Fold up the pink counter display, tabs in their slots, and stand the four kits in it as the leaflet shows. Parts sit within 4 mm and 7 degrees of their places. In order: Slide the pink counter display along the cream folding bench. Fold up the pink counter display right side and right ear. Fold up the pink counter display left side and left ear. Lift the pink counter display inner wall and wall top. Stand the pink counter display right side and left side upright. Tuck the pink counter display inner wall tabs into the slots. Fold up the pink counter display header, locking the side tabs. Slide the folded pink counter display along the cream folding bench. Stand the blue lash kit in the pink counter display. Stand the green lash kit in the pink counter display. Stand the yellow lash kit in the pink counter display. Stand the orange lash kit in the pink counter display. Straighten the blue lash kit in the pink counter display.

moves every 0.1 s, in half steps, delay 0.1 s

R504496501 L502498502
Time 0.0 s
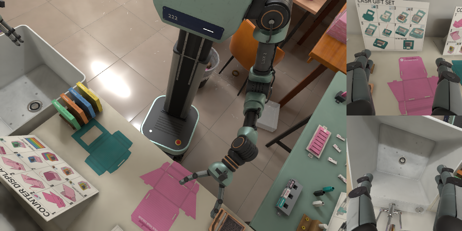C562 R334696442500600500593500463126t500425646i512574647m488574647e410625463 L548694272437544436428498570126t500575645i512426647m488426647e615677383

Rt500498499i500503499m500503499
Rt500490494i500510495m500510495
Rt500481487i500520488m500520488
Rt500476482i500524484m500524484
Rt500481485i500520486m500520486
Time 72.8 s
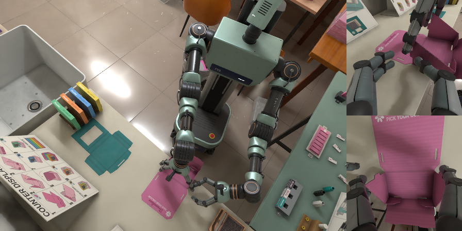C562 R534741297501597478420514558126t500414639i512575646m488593635e546703387 L556742283409542504512516598039t500529645i512472647m488472647e639730353

Rt500509505i500502500m500493504
Rt500508504i500498501m500494503
Ri500497501
L502498502t500497500i500504500m500504500
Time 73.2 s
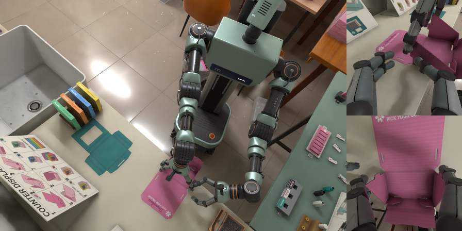C562 R534741297501597478420514558126t500419641i512574646m488587638e546703387 L556742283409542504512516598039t500529645i512472647m488472647e639730353

Rm500497502 L520494499t500489500i500512500m500512500
L539490501498504498500t500489500i500512500m500512500
L551494524486512498500i500507500m500503500
L555500549475520498500t500494498i500506498m500506498
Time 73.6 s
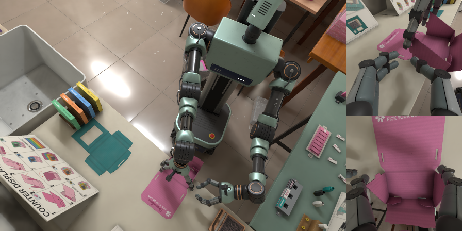C562 R534741297501597478420514558126t500419641i512574646m488588637e546703387 L563741284410543506516520597019t500519645i512483647m488482647e644733354

L552504568469528497500t500498500i500503500m500503500
L550504575463532498500t500495499i500504499m500505499
L546506579461534497500t500489496i500509497m500509497
L540508578461534497500t500500501i500501500m500501500
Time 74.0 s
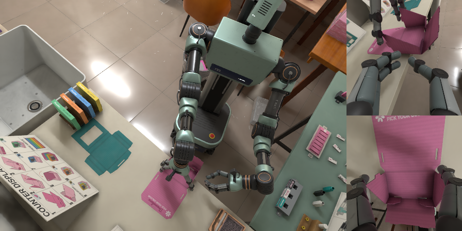C562 R534741297501597478420514558126t500419641i512574646m488588638e546703387 L575742300413548513536544582009t500513644i512488645m488487646e652745361

L522510577459534499500t500495499i500505499m500505499
L505514578455536500500t500505503i500495502m500496502
L495516576456534502500
L490518571458532501500
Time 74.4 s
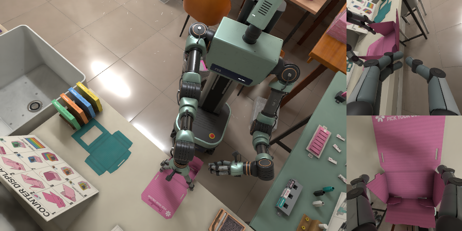C562 R534741297501597478420514558126t500419641i512574646m488588638e546703387 L577746317417553517554567552008t500513645i512487646m488487646e653754370

L478512559464528502500i500498501
L465504545474524501500t500501500
L457500534484518499500
L453496522490512500500
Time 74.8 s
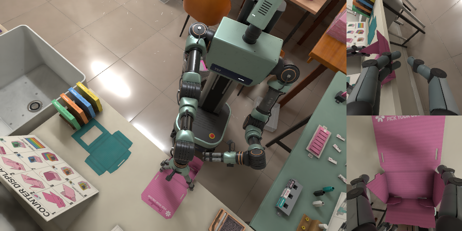C562 R534741297501597478420514558126t500419641i512574646m488588638e546703387 L571748327420557520560575526012t500515645i512485647m488486646e644756377

L454496518492510499500
Rt500503502m500495503 L458494517492508499500
L476496512
L493498505498502498500
